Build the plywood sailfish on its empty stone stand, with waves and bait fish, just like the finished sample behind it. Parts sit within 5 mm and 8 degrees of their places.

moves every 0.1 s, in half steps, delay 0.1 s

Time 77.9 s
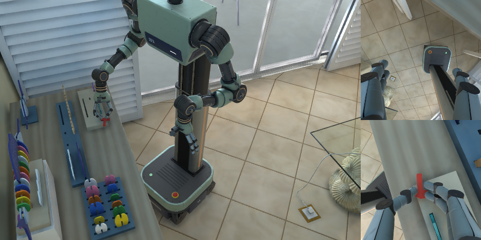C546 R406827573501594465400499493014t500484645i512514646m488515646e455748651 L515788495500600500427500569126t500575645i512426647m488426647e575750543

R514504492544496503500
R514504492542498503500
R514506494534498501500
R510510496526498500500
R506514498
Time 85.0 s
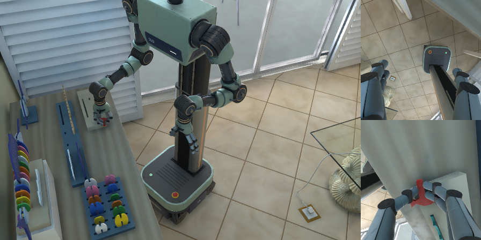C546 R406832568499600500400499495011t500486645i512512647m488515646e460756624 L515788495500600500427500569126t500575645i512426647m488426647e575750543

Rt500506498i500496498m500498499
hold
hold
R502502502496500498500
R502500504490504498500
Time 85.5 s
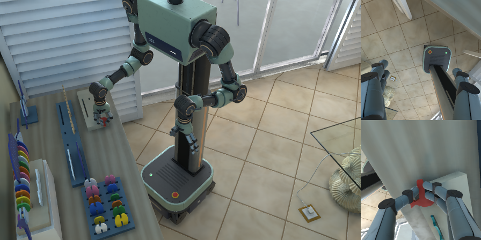C546 R406832568500600499400500495008t500488645i512512646m488515645e460756625 L515788495500600500427500569126t500575645i512426647m488426647e575750543

R500502506492516498500m500497500
R498502506496532500500t500502499m500497500
R498502506500540500500
R498502508500542500500t500503499i500498500
R498502508500542498500t500503499m500497500
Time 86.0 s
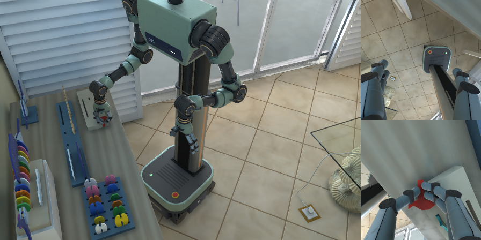C546 R406832568499600496402500519003t500491644i512509645m488514645e459756627 L515788495500600500427500569126t500575645i512426647m488426647e575750543

R496502508500542500500t500504498i500497499
R496504510500542500500t500505498i500497499m500496499
R498504510500542500500i500497499m500496499
R498504512502542500500
R496504512502542500500
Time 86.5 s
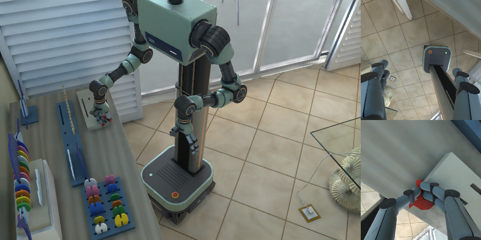C546 R405832569498600496415501552001t500491644i512506645m488512645e459756628 L515788495500600500427500569126t500575645i512426647m488426647e575750543

R496504514502542500500
R496504514500542500500
R496504516502542500500
R494504516502542500500
R494506518502542500500
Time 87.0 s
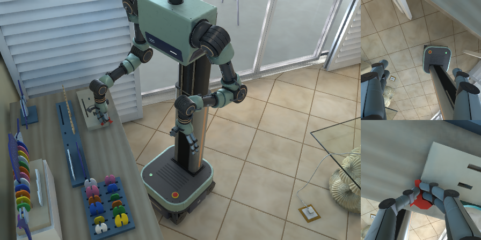C546 R405831570497600496438501579002t500489645i512505644m488510645e459756629 L515788495500600500427500569126t500575645i512426647m488426647e575750543

R494506520502542500500t500504499i500502501m500501500
R494506520502542500500
R494508522504542500500
R496510522504542500500
R498510524504542500500
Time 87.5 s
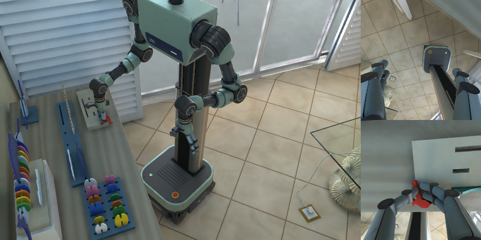C546 R404831572497600496469502595007t500485646i512507645m488511645e459755631 L515788495500600500427500569126t500575645i512426647m488426647e575750543

R498512526504542500500
R498512526504540500500t500509497
R500514524506528500500
Rt500509497
Rt500503500i500499500m500499500
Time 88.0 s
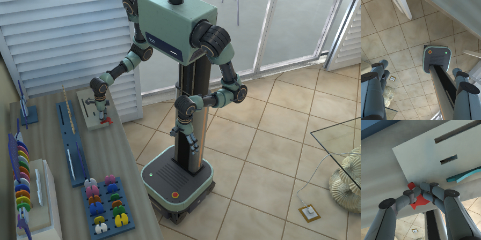C546 R404831575496600498495501600000t500494642i512507645m488512645e459755632 L515788495500600500427500569126t500575645i512426647m488426647e575750543

Rt500502500i500499499m500498499
R500500500t500503499i500498499m500498500
Rt500503499i500498499m500498500
R500498500
R498494498
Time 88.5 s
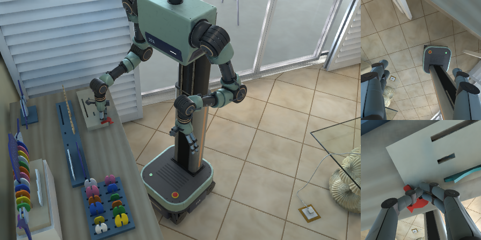C546 R404832576496600500495500600000t500496642i512506644m488509644e459755632 L515788495500600500427500569126t500575645i512426647m488426647e575750543

R496484498i500497499m500499500
R496462500t500502499m500499500
R498454502t500495503i500503502m500504502
R502470502t500499503i500500502m500500502
Ri500499502
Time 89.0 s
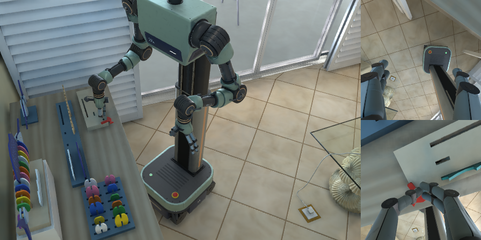C546 R403825575496600499495500600000t500493645i512507646m488510646e458755634 L515788495500600500427500569126t500575645i512426647m488426647e575750543

Ri500497501m500497501
Rm500496500
Rm500496500
R500498500t500503499i500497499m500499500
Rt500506498i500495498m500498499
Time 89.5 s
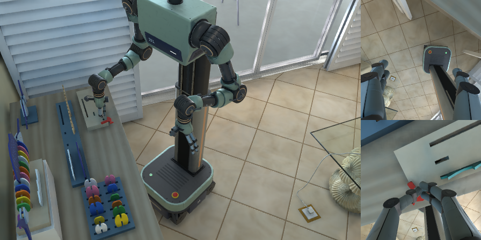C546 R403825575496600500495500600000t500496645i512504647m488506646e458755634 L515788495500600500427500569126t500575645i512426647m488426647e575750543

Rt500508497i500494497m500496498
R502500502t500503499i500497499m500499500
Rt500501499i500498499m500501500
Rm500501500
Rt500501499m500500499
Rt500502499m500498500
R500498500t500503499i500497499m500498500
R490496492488506500500t500500499i500499499m500500499
R474492482470512499500t500494500i500506500m500505500
R460490475456520501500t500488501i500511500m500510501
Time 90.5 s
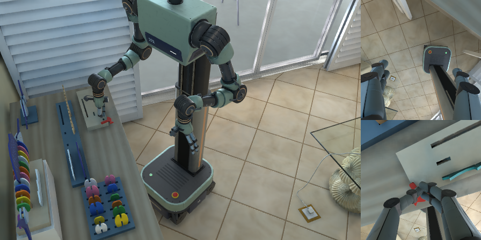C546 R401824573496599491499509600000t500494645i512505646m488507646e456754637 L515788495500600500427500569126t500575645i512426647m488426647e575750543

R454490471446524501500t500488501i500512500m500510501
R458490471442524503500i500508500
R468490475440524507500m500503500
R478490482440526511500
R488490488442526513500
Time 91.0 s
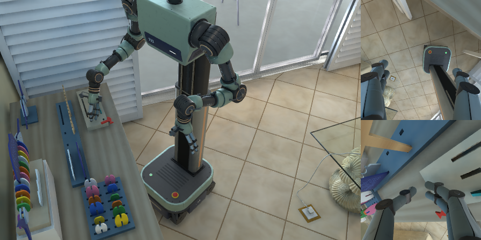C546 R391822565485583446517556581017t500482646i512516647m488516647e450747653 L514788495500600500427500569126t500575645i512426647m488426647e575750543

R494492496450522511500
R500494500464516511500
R502494500474512510500
R504496500476510508500
R504496502476510508500
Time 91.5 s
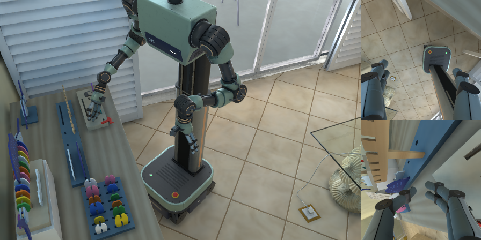C546 R390820564469560426521580556017t500482646i512516647m488516647e456745657 L515788495500600500427500569126t500575645i512426647m488426647e575750543

R504498502480510508500
R504496500482510508500
R506496500482508508500
R506496502482508506500
R504496502486506506500
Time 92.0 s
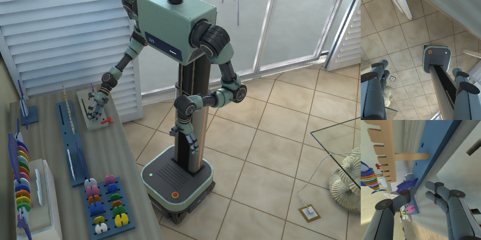C546 R391819564460545420520589540017t500482646i512516647m488516647e460746656 L515788495500600500427500569126t500575645i512426647m488426647e575750543

hold
R500498500
hold
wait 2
B500501499
B499507491
